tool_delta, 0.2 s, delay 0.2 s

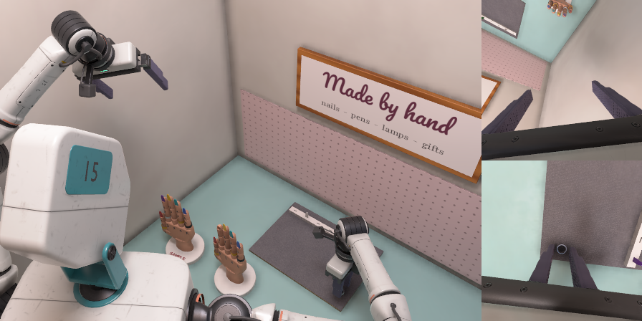R 218 1095 643, 0 100 0, 66 0 75, 33. L -280 551 862, 15 82 55, -99 15 4, 128. Base. Camera 1930, -4 68 73, 100 6 0

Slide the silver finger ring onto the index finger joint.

R500500511500500500500 L500500500 B500500500
